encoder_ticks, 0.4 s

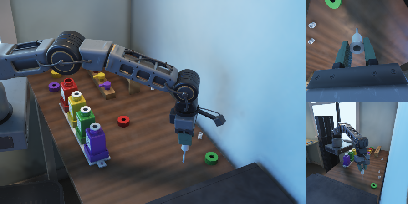R joints 22 64 42 0 69 4, 662 -239 890, 8 -4 -100, -43 -90 0, 29. Torso joints 458. Base. Camera 338 -1093 1728, 19 76 -62, 98 -21 5
2294,2772,2526,2045,2833,2091,29,458,0,0,2048

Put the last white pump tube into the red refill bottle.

2253,2541,2893,2040,2699,2135,26,458,0,0,2048
